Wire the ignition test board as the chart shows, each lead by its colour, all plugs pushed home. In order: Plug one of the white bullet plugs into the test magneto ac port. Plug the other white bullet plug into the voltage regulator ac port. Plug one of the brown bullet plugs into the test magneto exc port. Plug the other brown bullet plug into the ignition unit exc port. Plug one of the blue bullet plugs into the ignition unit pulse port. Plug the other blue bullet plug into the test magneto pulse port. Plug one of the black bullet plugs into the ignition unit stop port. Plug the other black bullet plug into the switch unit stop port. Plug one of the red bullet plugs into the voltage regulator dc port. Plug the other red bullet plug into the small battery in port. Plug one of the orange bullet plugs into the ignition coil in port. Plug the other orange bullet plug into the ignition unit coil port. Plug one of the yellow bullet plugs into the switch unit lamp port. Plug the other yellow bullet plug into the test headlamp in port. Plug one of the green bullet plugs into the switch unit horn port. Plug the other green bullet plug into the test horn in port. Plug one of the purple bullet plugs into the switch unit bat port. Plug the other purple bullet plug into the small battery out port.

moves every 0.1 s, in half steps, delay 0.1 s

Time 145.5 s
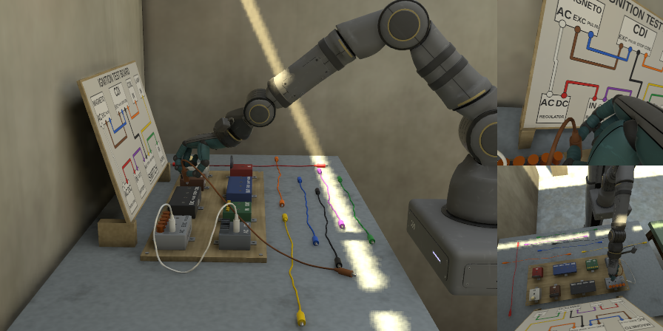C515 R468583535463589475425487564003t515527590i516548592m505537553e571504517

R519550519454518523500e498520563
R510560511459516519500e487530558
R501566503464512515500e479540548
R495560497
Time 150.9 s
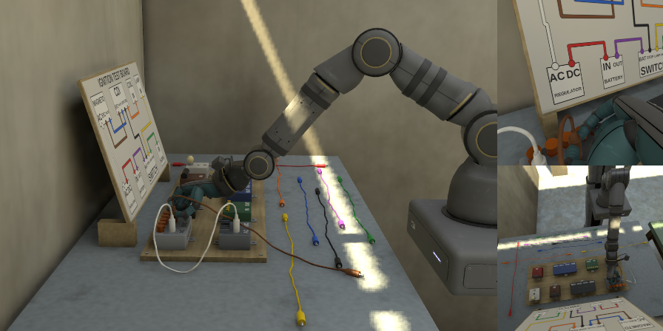C515 R462603528443569455436498577003t517527591i515548591m505538552e561518523

R500496500501500498500t499498500i500502500
R500494500510500488500t500497500i500503500
R500490500521500475500t500497500i500503500
R498488499527500465500t500497500i500505500m500500501
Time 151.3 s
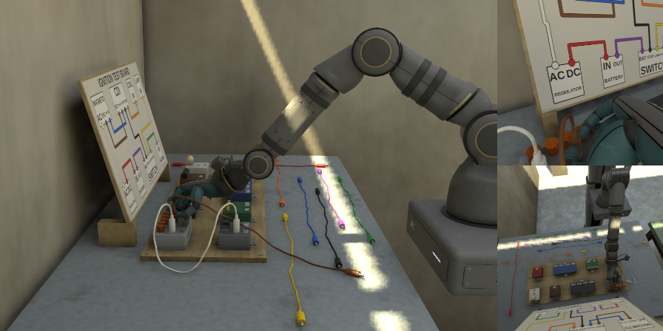C515 R462603528445570455436499577007t516525591i516550592m505538552e561517523

R499484497531500458500t499500500i499504500m500499505
R499482497532500457500
R499480497535500456500t499501500m500500505
R498478496535502456500m500500505
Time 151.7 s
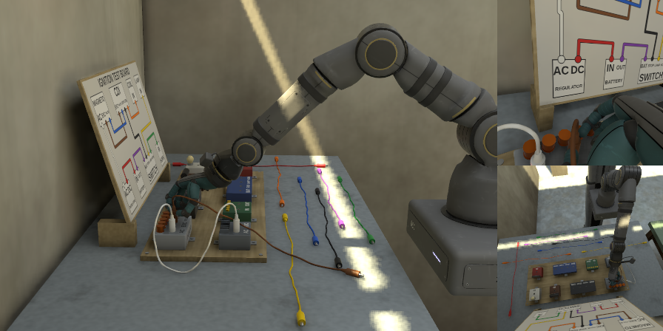C515 R463602529460585467436500577010t516523591i515554592m505537556e560516511

R497478498533502459500m500500505
R498484499527502469500t499501500
R500490500
hold
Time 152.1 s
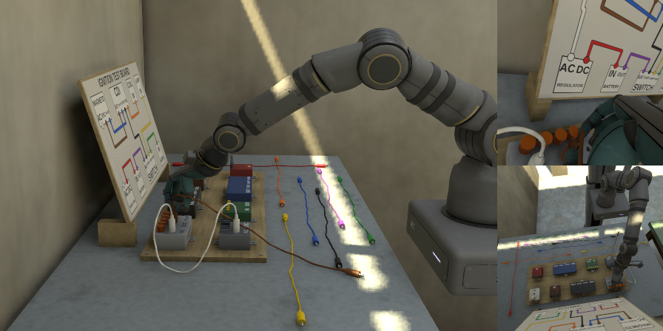C515 R463600529479596482436500577009t515524591i515555592m505537562e559519500

hold
hold
hold
R497500501t500504500i500495500
R494500501
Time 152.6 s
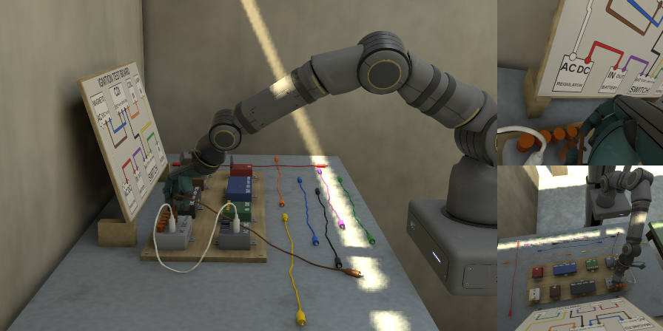C515 R463599529483597486436500577009t514524591i515555592m505537562e558520498

Ri500495500
Rt500502500i501495500
Ri501495500
Rt500502500i501495500
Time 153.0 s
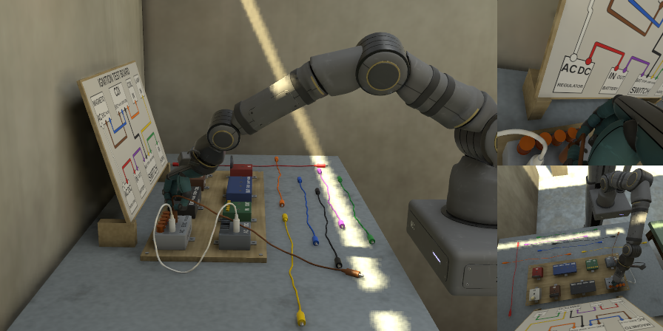C515 R463599529483597486436500577002t514528591i515549592m505537562e558521498

R502500501t500504499i500495499
R503502502t500500499i500499499
R503504502t501509495i502491494m500500499
R503506502t503518489i504483488m500500497
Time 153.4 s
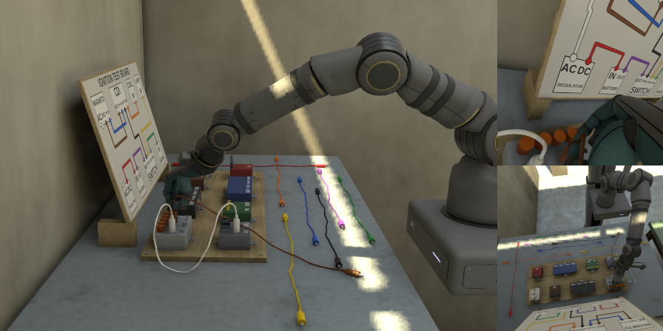C515 R463599529483597486436500577000t514530591i516545592m505537562e558521498

R502508501t504524483i505479482
R502510501m500500497
R500514500i505479482m500500497
R500516500
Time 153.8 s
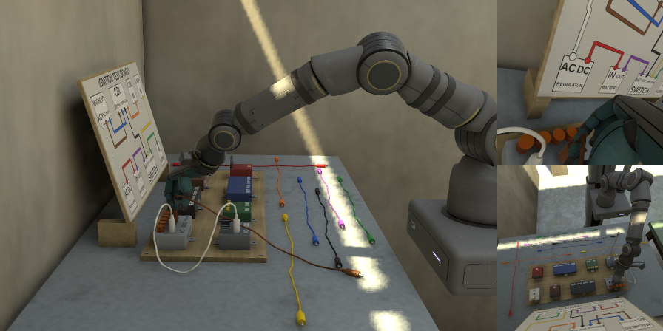C515 R463600529482597486436500577000t515530591i516545592m505537559e558521498

R500518500i505478481m500500497
R500520500
R500524500
R500524500m500500498
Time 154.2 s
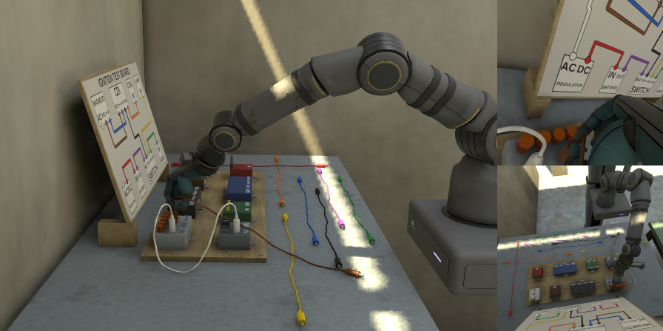C515 R463600529482597486436499577000t515530591i516545592m506537556e558521498

R500524500
hold
Rm500501498
hold
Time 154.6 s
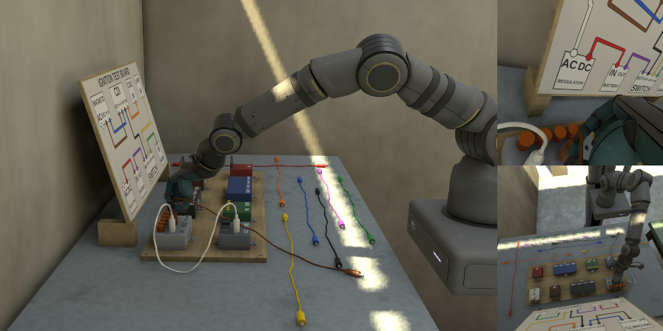C515 R463601529482597486436499577000t514530591i516545592m506537554e558521498

hold
hold
R498512499t502513493i503487492
R500508500500500500500t500499500i500499500
R500504500i500501500
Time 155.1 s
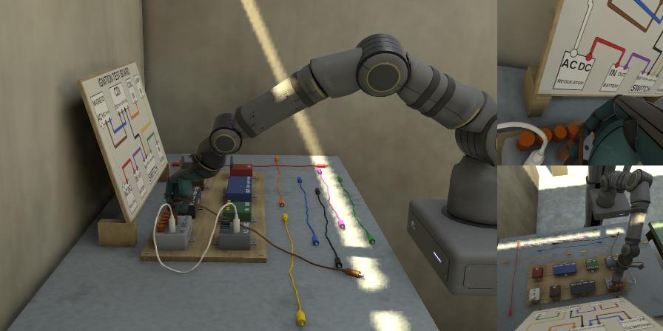C515 R463601529482597486436499577000t514530591i516545592m506538552e558521498

R502500501t500498500i500502500
R505490503t500498500i500503500
R514484509t500496500i500503500
R526468514t500492501i499510500m500499504
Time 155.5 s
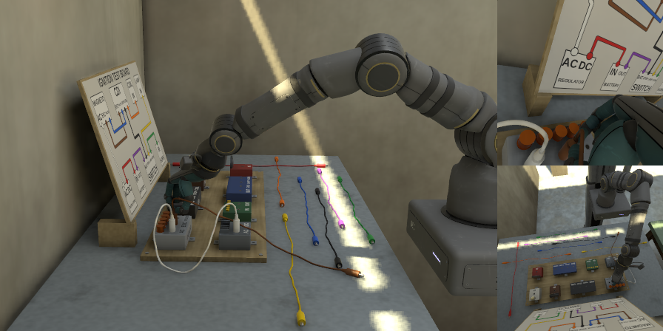C515 R463601529482597486436499577001t514528590i516546592m506538552e558521498

R539450513499502497500m500499505
R552424500502510489500t500497500i499507500m500500505
R567408481504518479500m500500505
R587414460506528468500m500500505
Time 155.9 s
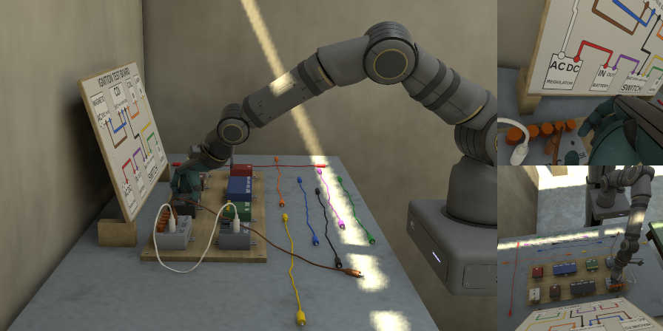C515 R468595531483597486437500578012t514522591i515556592m506537557e562515498

R604432448507534462500
R619454440508536458500
R626472436508536458500
R632484434508536458500
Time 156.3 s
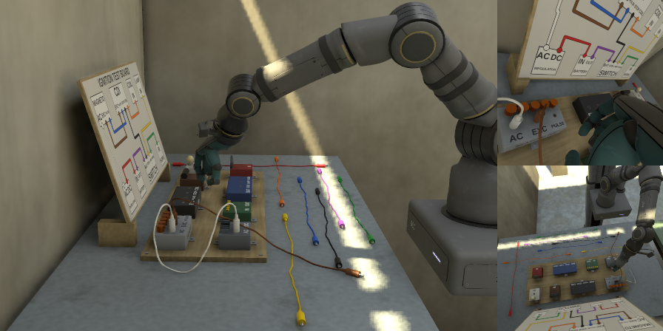C515 R482584524497600491450507586012t514522590i515557592m506537562e571508491

R633492433508538458500
R633496433509538456500
R633500433509538456500
R632500434507536455500
